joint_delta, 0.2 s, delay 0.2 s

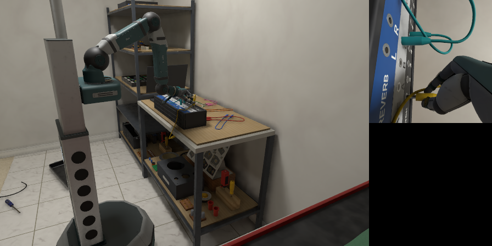R joints -4 54 124 -70 -49, 618 19 930, 66 -41 -62, 70 65 31, 0, tips 10 36 124, 16 58 126, 7 45 63. Torso joints 735. Base. Camera -190 -1230 1339, 48 80 -35, 86 -51 0

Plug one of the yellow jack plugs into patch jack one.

R502529480495500501t511545474i510457471m500500500 B500500500
